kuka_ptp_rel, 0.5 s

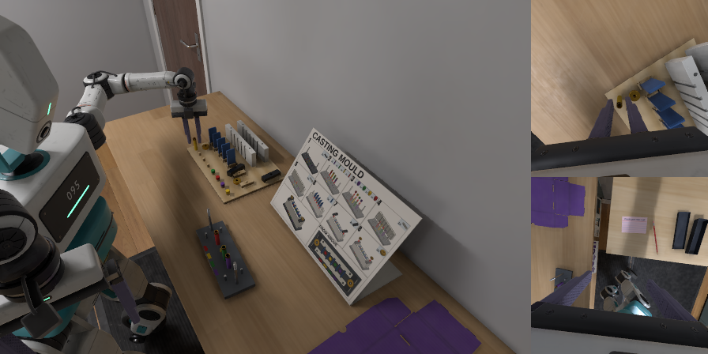R joints 144 62 -101 110 -52 115 -71, 320 -300 313, 0 0 -100, -82 -57 0, 128. L joints 98 111 -93 109 -91 96 -82, 255 567 61, -1 0 -100, 99 17 -1, 28. Torso joints 331. Base. Camera 599 -490 822, -4 74 -67, 100 6 0

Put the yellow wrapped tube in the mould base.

L: PTP_REL {A1 0.11, A2 -0.15, A3 1.36, A4 -0.07, A5 0.45, A6 1.39, A7 0.05}
L: GRIP(0.0)
